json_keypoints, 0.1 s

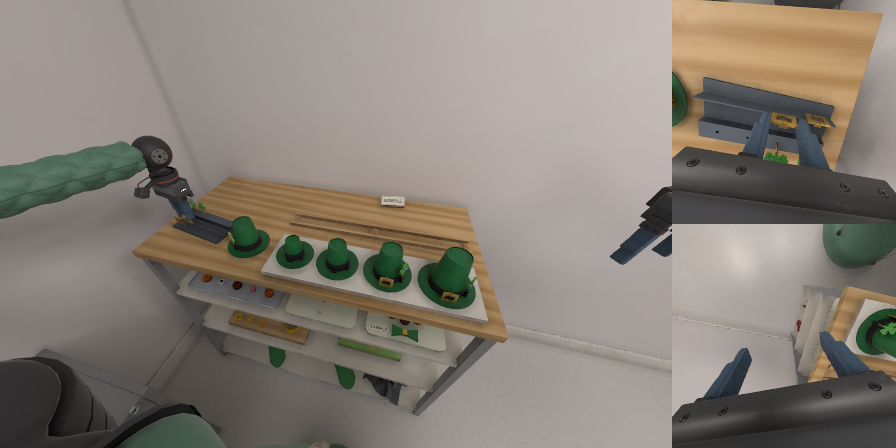R 551 -452 217, 0 0 -100, -42 91 0, 89. L 589 650 70, 0 0 -100, 18 98 0, 33. Base. Head 14 39. Camera 141 22 518, 75 19 -64, 25 -97 0
{"right": {"points": [551.5, -452.1, 336.8, 574.3, -501.8, 216.8, 528.2, -402.8, 216.8]}, "left": {"points": [589.5, 649.5, 190.0, 594.0, 675.7, 70.0, 584.6, 623.4, 70.0]}, "base": [0.0, 0.0, 0.000], "head": [0.249, 0.687]}

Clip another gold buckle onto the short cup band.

{"right": {"points": [551.4, -452.3, 336.9, 574.2, -501.9, 216.9, 528.0, -402.9, 216.8]}, "left": {"points": [587.3, 638.0, 234.2, 591.5, 662.5, 114.2, 582.8, 613.9, 114.1]}, "head": [0.251, 0.688]}
